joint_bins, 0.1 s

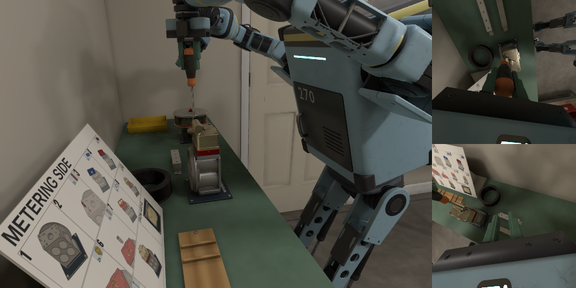R joints 145 73 -104 121 -81 65 18, 467 -282 1212, 54 35 -77, 54 -84 0, 20. L joints 134 -3 -92 65 -63 98 -49, 462 -69 1218, 0 -1 -100, -88 47 0, 29. Torso joints 477. Base. Camera 556 735 1276, -19 -92 -35, -98 21 -3

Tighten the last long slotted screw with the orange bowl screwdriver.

128 128 128 128 128 128 128 45 129 128 127 129 129 127 137 26 128 128 128 128
